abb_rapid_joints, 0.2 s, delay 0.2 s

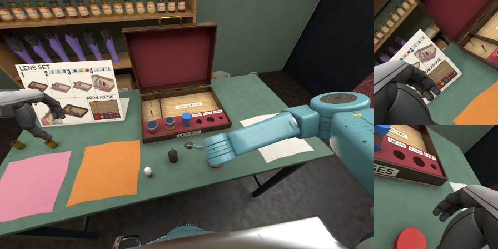R joints 77 33 -107 125 -143 105 -43, 382 -168 78, 0 0 -100, 77 -64 0, 74, tips 15 3 125, 21 91 125, 4 91 125. L joints 99 80 -82 134 -111 77 -124, 415 308 294, 0 0 -100, -100 1 0, 56, tips 15 -11 125, 21 -82 125, 4 -82 125. Torso joints 373. Base. Head -8 50. Camera 123 -11 585, 64 -9 -77, -14 -99 0
T_ROB_R: MoveAbsJ [77.2,33.4,-107.0,125.3,-143.0,105.2,-43.4], vmax, fine, tool0;
T_ROB_R: g_MoveTo 73.6;
T_ROB_R: Set_thumb [15.1,2.8,124.8];
T_ROB_R: Set_index [21.1,91.4,125.2];
T_ROB_R: Set_middle [4.2,91.5,125.3];
T_ROB_L: MoveAbsJ [99.2,79.8,-82.1,134.2,-111.1,76.8,-124.1], vmax, fine, tool0;
T_ROB_L: g_MoveTo 55.9;
T_ROB_L: Set_thumb [15.2,-11.0,124.6];
T_ROB_L: Set_index [20.9,-81.8,125.3];
T_ROB_L: Set_middle [4.4,-81.9,124.8];
Set_torso [373.0];
Set_base [0.0,0.0,0.0];
Set_head [-8.1,49.9];

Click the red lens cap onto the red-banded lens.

T_ROB_R: MoveAbsJ [79.0,31.9,-112.1,123.3,-142.9,101.6,-40.4], vmax, fine, tool0;
T_ROB_R: g_MoveTo 68.0;
T_ROB_R: Set_thumb [15.1,6.9,124.8];
T_ROB_R: Set_index [21.1,86.3,125.7];
T_ROB_R: Set_middle [4.2,87.8,125.3];
T_ROB_L: MoveAbsJ [99.4,79.7,-82.0,134.2,-111.0,76.9,-124.1], vmax, fine, tool0;
T_ROB_L: g_MoveTo 56.4;
T_ROB_L: Set_thumb [15.1,-11.2,123.8];
T_ROB_L: Set_index [20.9,-82.0,125.3];
T_ROB_L: Set_middle [4.4,-81.8,124.8];
Set_torso [372.1];
